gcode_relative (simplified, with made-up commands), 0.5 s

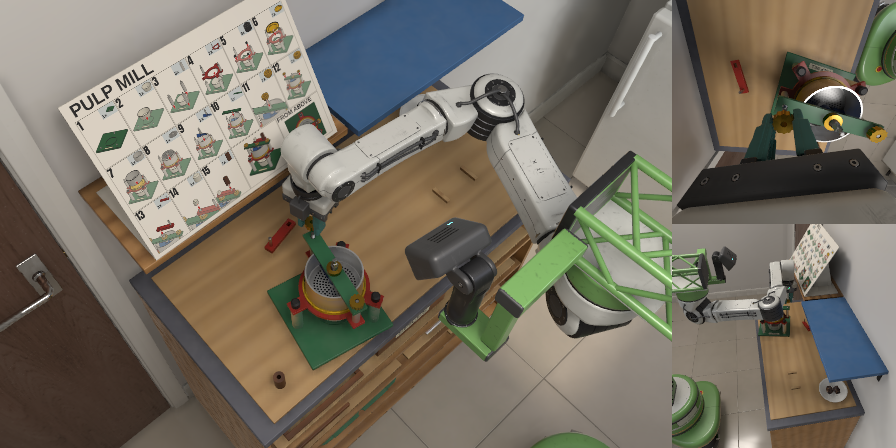R 806 182 242, 0 0 -100, -97 -26 0, 27. Base. Camera 259 621 1359, 39 -36 -85, -67 -74 0

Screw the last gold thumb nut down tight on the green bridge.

G91 G1 X-1.6 Y-0.9 Z-12.9 A-0.7 B0.0 C0.0 S0.4
